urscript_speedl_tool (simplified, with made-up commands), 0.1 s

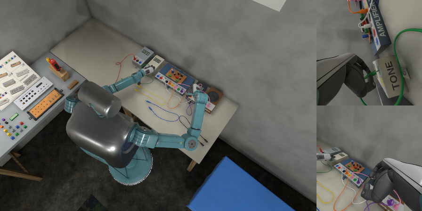R 172 1263 724, -45 87 21, 43 0 90, 10, tips 18 29 107, 18 65 108, 7 44 74. L -125 1445 1089, -2 49 87, -98 16 -12, 0, tips 18 -36 106, 19 -56 108, 7 -45 63. Base. Camera 1527, -3 90 44, 100 3 0

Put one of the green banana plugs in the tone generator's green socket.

right: speedl(in_tool([0.000, 0.000, 0.000, 0.00, 0.00, 0.00]), a=5)
right: rq_move(229)
right: set_thumb([0.000, 0.000, 0.000])
right: set_index([0.000, 0.000, 0.000])
right: set_middle([0.000, 0.000, 0.000])
left: speedl(in_tool([0.000, 0.000, 0.000, 0.00, 0.00, 0.00]), a=5)
left: rq_move(255)
left: set_thumb([0.000, -0.010, -0.010])
left: set_index([0.006, 0.011, -0.001])
left: set_middle([0.000, 0.000, 0.000])
set_base([0.000, 0.000, 0.00])
